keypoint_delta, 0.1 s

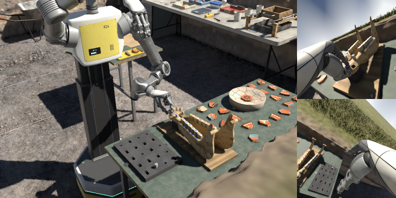R -57 451 1335, 0 100 0, 48 0 -88, 104, tips 9 -10 133, 25 112 135, 7 113 135, -11 113 131. L 72 969 1457, 40 84 -37, -84 50 22, 6, tips 16 -34 134, 17 -65 135, 7 -48 68, -12 -46 60. Base. Camera 1055, -2 52 85, 100 5 0

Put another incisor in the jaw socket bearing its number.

L500500500495503501505497499t499504500i499494500m500501508r501501506 B500500500
